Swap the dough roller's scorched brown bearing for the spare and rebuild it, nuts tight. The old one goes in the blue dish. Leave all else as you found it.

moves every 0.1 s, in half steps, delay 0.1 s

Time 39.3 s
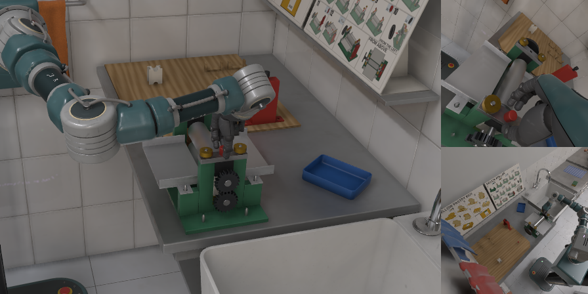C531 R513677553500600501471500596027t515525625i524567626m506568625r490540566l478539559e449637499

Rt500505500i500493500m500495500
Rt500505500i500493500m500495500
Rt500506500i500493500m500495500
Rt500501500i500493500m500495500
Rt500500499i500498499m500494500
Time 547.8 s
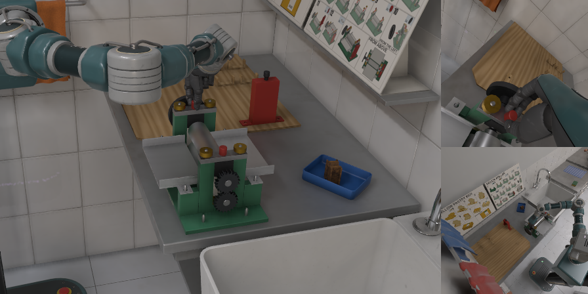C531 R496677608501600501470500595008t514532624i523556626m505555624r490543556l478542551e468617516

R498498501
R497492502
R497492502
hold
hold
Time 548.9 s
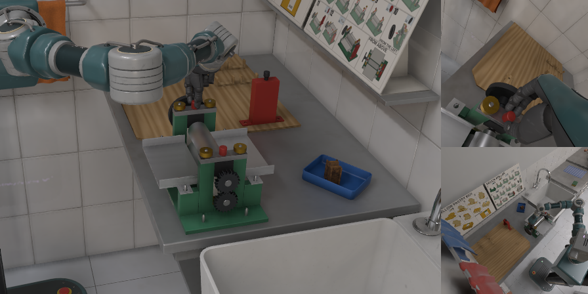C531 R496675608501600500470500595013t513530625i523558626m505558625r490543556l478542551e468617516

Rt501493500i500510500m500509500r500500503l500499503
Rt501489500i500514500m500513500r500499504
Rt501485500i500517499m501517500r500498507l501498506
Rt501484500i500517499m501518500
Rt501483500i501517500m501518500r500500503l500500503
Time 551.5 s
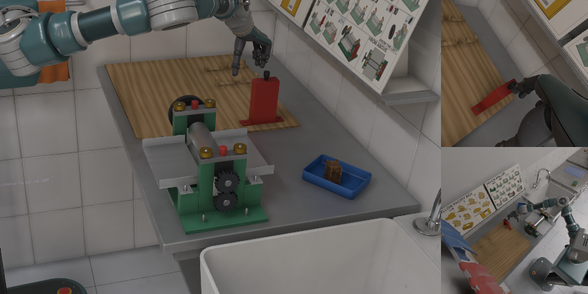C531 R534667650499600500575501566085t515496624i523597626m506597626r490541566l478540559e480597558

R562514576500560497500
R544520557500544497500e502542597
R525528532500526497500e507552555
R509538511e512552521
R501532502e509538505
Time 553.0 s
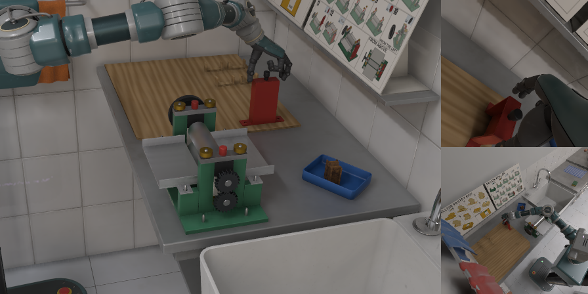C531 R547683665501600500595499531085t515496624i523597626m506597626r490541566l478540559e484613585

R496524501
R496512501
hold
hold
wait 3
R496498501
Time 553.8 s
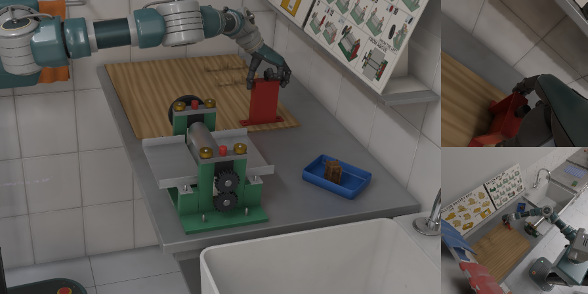C531 R547687665501600500595499531085t515496624i523597626m506597626r490541566l478540559e485617585

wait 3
Rt500506501i500496500m500496500
hold
Rt500506500i500496500m500496500
Ri500496500m500495500
Rt500503500m500495500
Rt500498500i500496500m500495500
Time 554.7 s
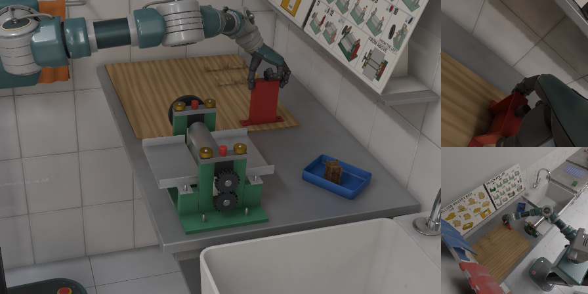C531 R547687665501600500595499531074t515502624i523592626m506592626r490541566l478540559e485617585

Ri500496500m500495500
Rm500500499
Rt500499500i500496500m500501500
R496498501t500501500i500501500m500499500
Rt500510501i500497500m500494500r500500498l500500499
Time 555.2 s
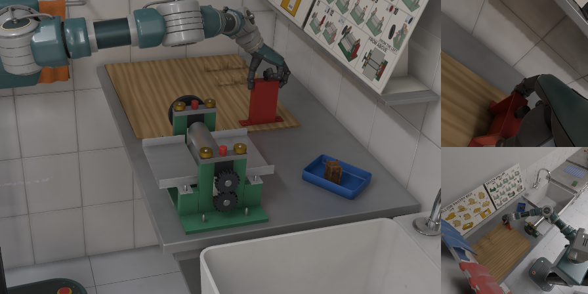C531 R547687665501600500595499531073t515500624i523588626m506589625r490541566l478540559e485617585

Rt501520500i500492500m500490499r500500497l500500497
Rt501525499i499488499m500488498l501500497
Ri499489500r500500497
R498492501i499488500m500487498r500500497l501501498
R497480500l500501498
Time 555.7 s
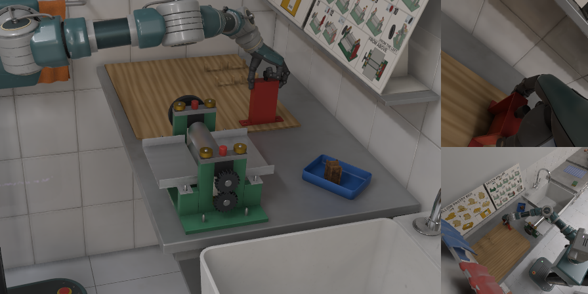C531 R547687665501600500595499531068t515503625i523587625m506587625r490541563l479540556e485617585

R496470501t501523499r500500497l500500498
R496466501l500500498
R497470502r500500497l500501498
hold
hold
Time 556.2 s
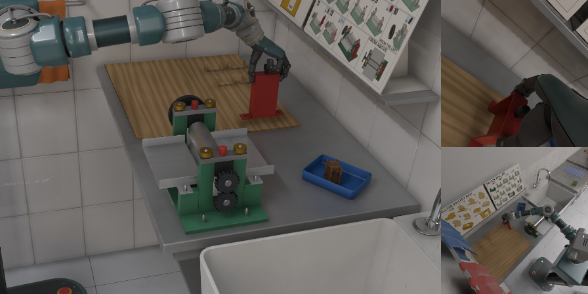C531 R547681665501600500595499531068t515503625i523587626m506587625r490541559l479540553e484615584

Rr499501498l500501498
hold
R493492491
R489482473t500524499r500502499
R484468447
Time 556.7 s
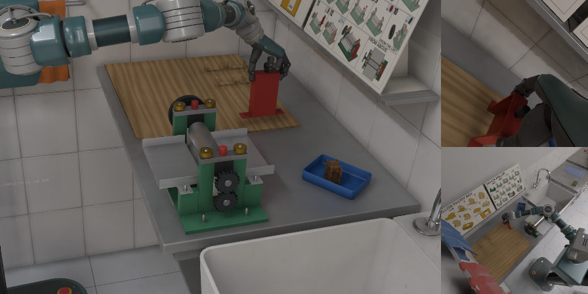C531 R546680664501600500595499531068t515503625i523587626m506587625r490542556l478542551e484614583

R480456422e499460420
R476448407e493456407
R472446402e487460401
R472446402e483470399
R471446401e475472400
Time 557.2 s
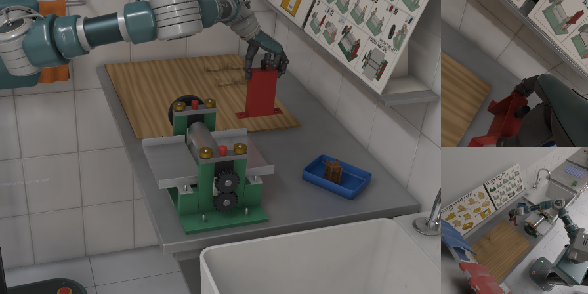C531 R541669642502600500595498531068t515503625i523587626m506587625r490543556l478542551e483604562

R473444400
R473446400
R473450400498502501500
R471456398
R470458396e450504407
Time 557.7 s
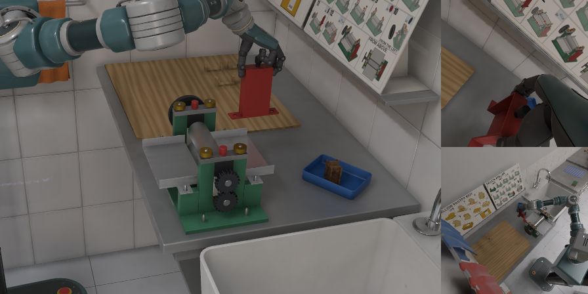C531 R535656616502600500595498530068t515503625i523587626m506587625r490543556l478542551e475599536

R472460395e446506411
R472460395
R472460395
R472460395500500503500
R473460397
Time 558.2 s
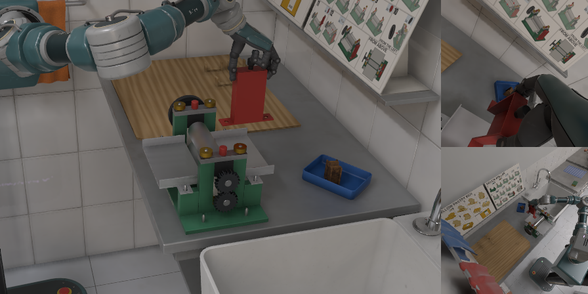C531 R528647589501600500595499530068t515503625i523587626m506587625r490543556l478542551e461603513

R473462397498500501500
R472462395
R471466394
R472478392
R473496397
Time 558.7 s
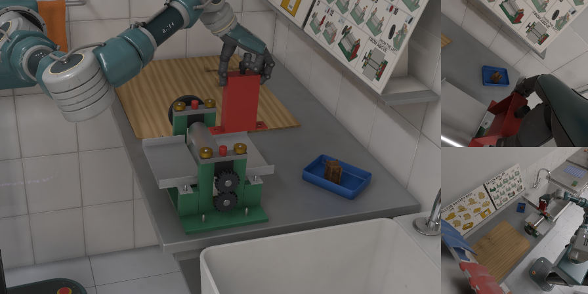C531 R521638561500600500595499530068t515503625i523587626m506587625r490543556l478542551e446615497

R475512403t502524499
R479524428498502501500
R488534461
R494530489
R497516500
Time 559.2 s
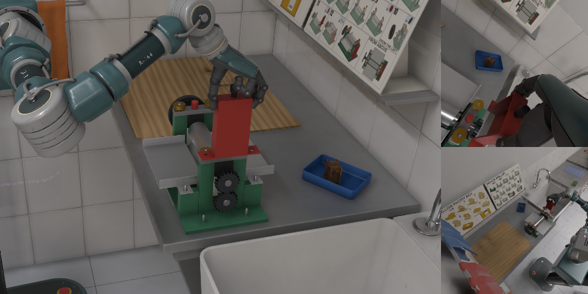C531 R516644542500600500596500529068t515503625i523587626m506587625r490543556l478542551e434628490

hold
hold
R497516502
R497534502
R497542502
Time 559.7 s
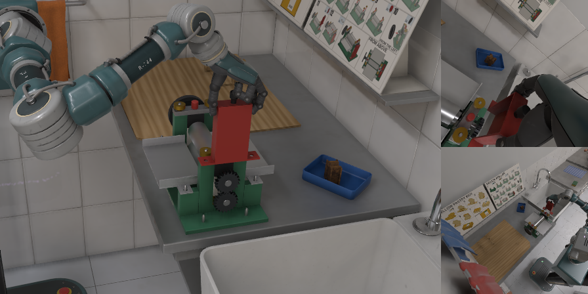C531 R517648542500600500596501529068t516503625i523587626m506587625r490543556l478542551e433630489

R497534502
R497532502e489518499
R497534502
R498544501500500497500
R496558501
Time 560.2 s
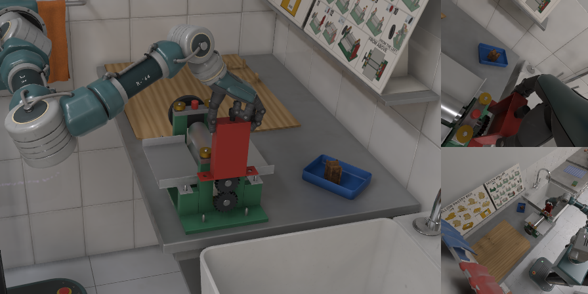C531 R517657542500600500596500529068t516503625i523587626m506587625r490543556l478542551e430633488

R496564501
R497564502
R498564501500500500500
R497562502t500523498
R496554501
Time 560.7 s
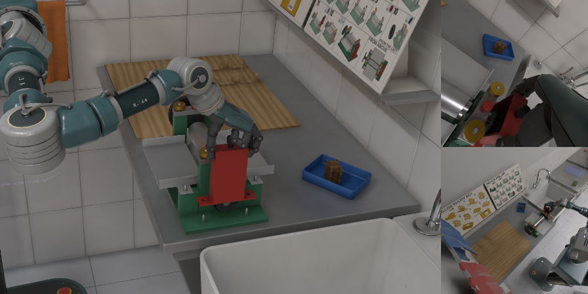C531 R517675542500600500596500529068t516503625i523587626m506587625r490543556l478542551e427636487

R496544501
R498532501
R498524501
R497520502
R496520501
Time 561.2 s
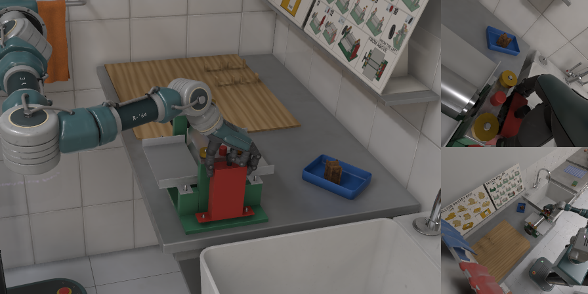C531 R517685542500600500596500529068t515503624i523586626m506587625r490543556l478542551e426636487

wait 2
R498502501
hold
Rt501518500i500492500m499491499
Rt500506501i500497500m500497500
Rt500499500i500501500m500501500
Rt500499500i500502500
Rt500499500i500502500m500502500
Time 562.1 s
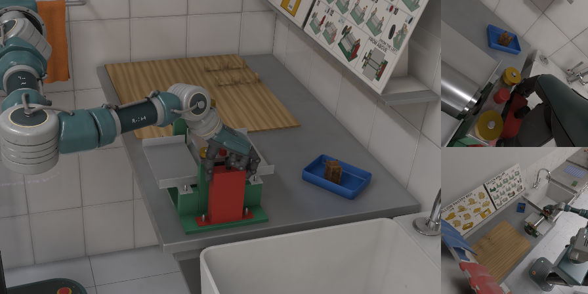C531 R517687542501600500596499529071t515501624i524586626m506587625r490543556l478542551e426636487

Rt500498500i500503500m500503500
Rt500495500i500506500m500508500r500499501l500499501
Rt500495500i500508500m500509500r500499502
Rt500498500r500498506l501498505
Rr500499504l500499504
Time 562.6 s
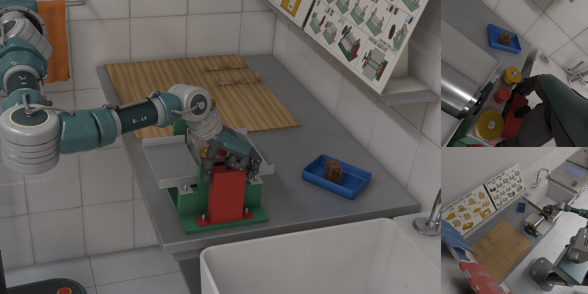C531 R517687542500600499596500529083t515496624i524594626m506595625r490542557l478541551e426636487

Rr500499507l501499506
Ri500501500
R497494502r500499504l501499503
R497478502
R497460502l500500501
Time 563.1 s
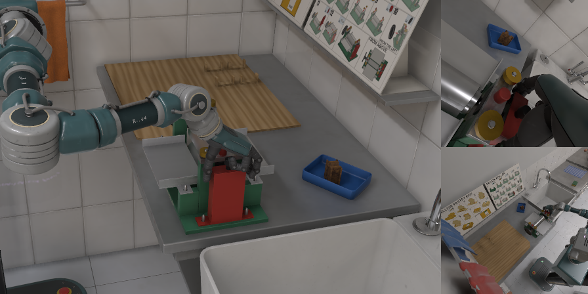C531 R517687542500600499596500529086t515496624i524597626m506597625r490540565l479539558e426636487

R494436502l500500501
R488420504500498500500
R476412511500492500500
R461414518500484500500
R440414527500474500500
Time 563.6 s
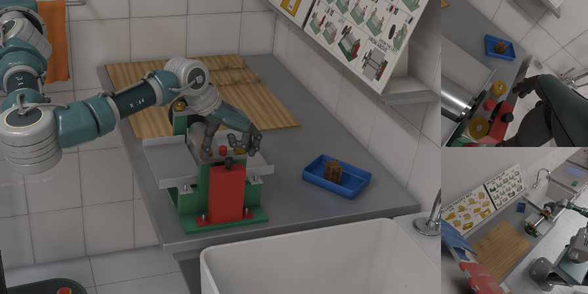C531 R515671543501600500595500531086t515496624i524597626m506597625r490540566l479539560e425636487

R420416534500466500500
R411416539500462500500
R408420538498462501500
R414424536500464503500
R423432535500466503500
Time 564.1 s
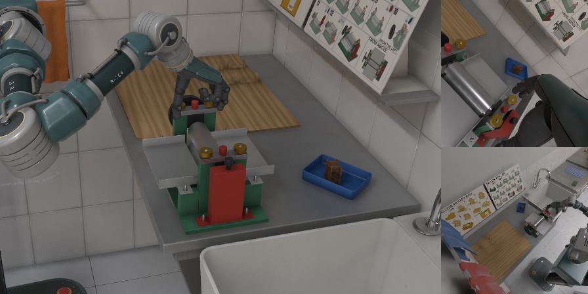C531 R496650551501600500583499556086t515496624i524597626m506597625r490540566l479539560e423638486

R440448527501474502500
R458464520501482502500
R476480511
hold
hold
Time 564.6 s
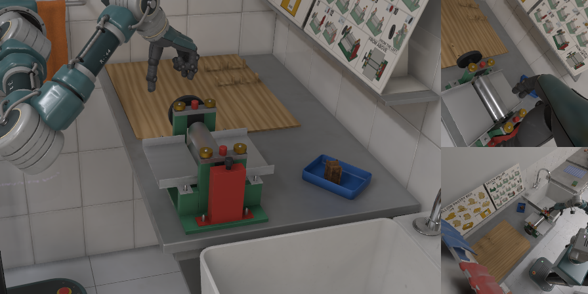C531 R482638557501600500570499572086t515496624i524597626m506597625r490540566l479539560e425636487

hold
hold
hold
R500500503
hold
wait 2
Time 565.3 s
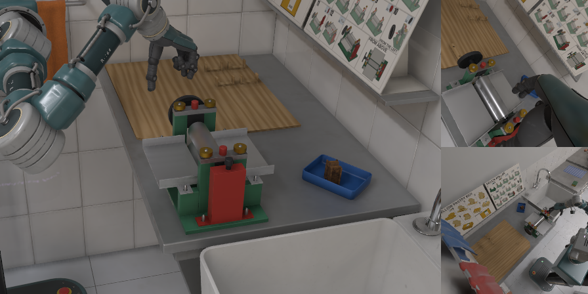C531 R483638557500600501570499571086t515496624i524597626m506597625r490540566l479539560e425636487

hold
hold
hold
hold
hold
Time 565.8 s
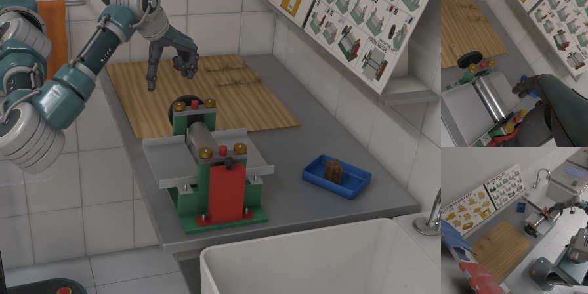C531 R483638557500600501570499571086t515496624i524597626m506597625r490540566l479539560e425636487

hold
hold
hold
hold
hold
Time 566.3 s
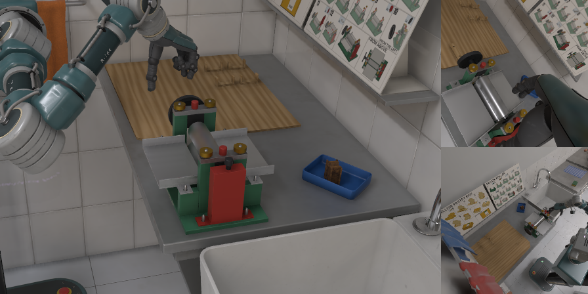C531 R483638557500600501570499571086t515496624i524597626m506597625r490540566l479539560e425636487

done
